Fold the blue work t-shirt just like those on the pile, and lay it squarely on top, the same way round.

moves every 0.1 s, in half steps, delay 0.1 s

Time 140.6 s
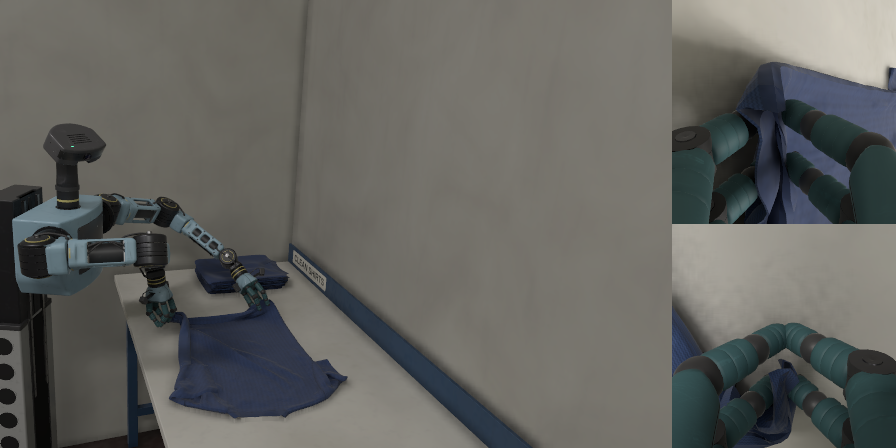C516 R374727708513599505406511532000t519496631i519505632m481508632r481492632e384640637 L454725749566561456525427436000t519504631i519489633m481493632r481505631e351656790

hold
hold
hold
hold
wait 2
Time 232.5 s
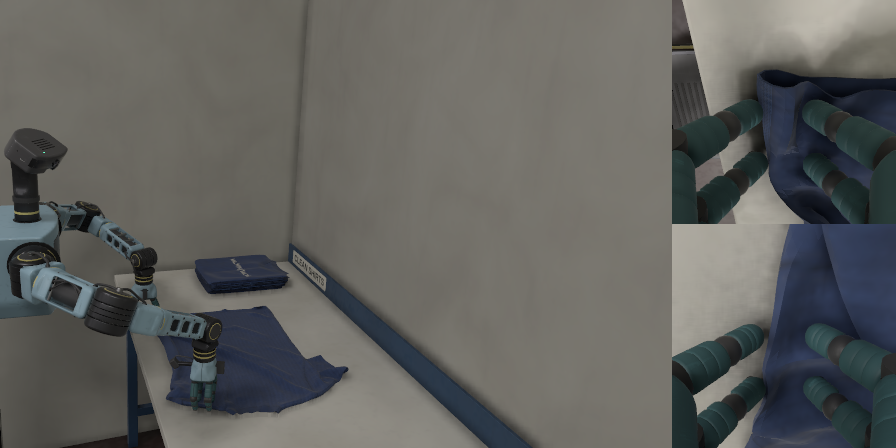C516 R431733602500600500498500600022t518482631i519520631m481520631r481481631e390644547 L355733721500600500593500537021t519518631i519481631m481483631r481520631e290657757

Rt500504500m500496500r500504500 Lt500495500i500504500m500505500r500496500
Rt500504500i500496500m500496500r500504500 Lt500495500i500506500m500505500r500495500
Rt500504500i500496500m500499500r500504500 Lt500495500i500506500m500505500r500495500
Rt500504500m500501500r500504500 Lt500495500i500505500m500505500r500495500
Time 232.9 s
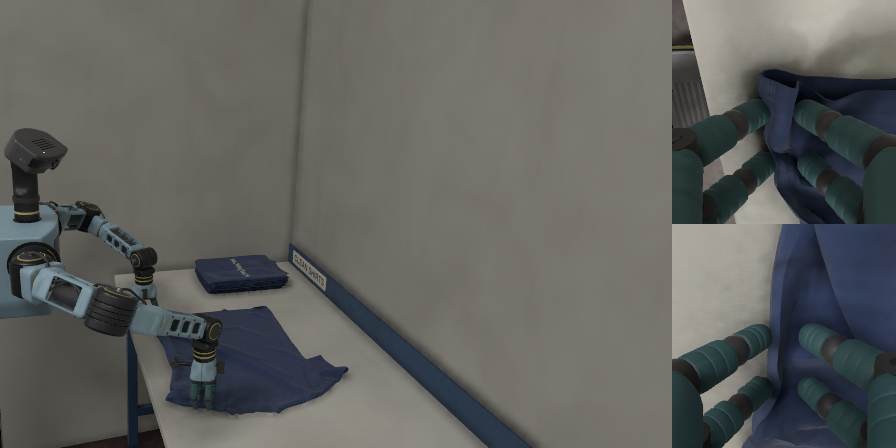C516 R431733602500600500498500600013t518486631i519516631m481516631r481485631e390644547 L355733721500600500593500537011t519512631i519485631m481488631r481516631e290656757

Rt500504500i500496500r500504500 Lt500495500i500506500m500506500r500495500
Rt500504500i500496500r500504500 Lt500495500i500506500m500506500r500494500
Rt500504500i500496500r500504500 Lt500494500i500506500m500506500r500494500
Rt500505500i500496500r500499500 Lt500494500i500507499m500506500r500494500
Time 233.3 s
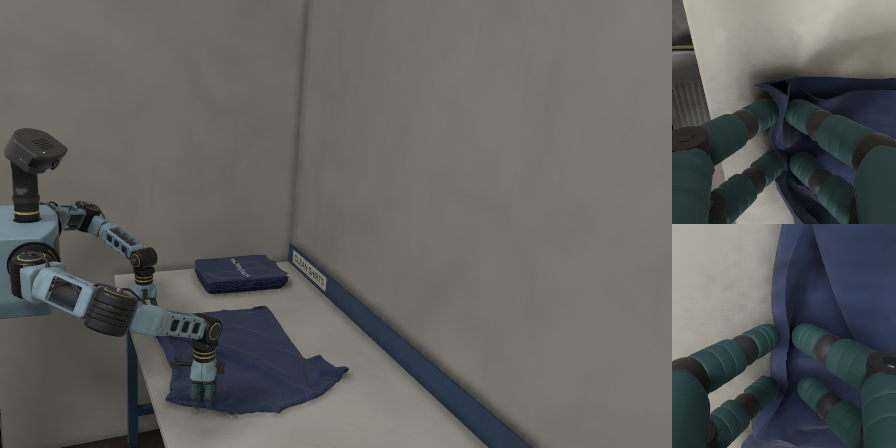C516 R431733602500600500498500600005t518491631i519512631m481517631r481489631e390644547 L355733721500600500593500537002t519508632i519490632m481494632r481511631e290656757

Rt500505500i500496500 Lt500499499i500509498m500506499r500493499
Rt500505500i500495500 Li500504498r500492499
Rt500506499 Lt500491496i500511495m500510495r500490495
Rt500503499i500496499m500499500r500502500 Lt500485494i500517491m500518490r500483491
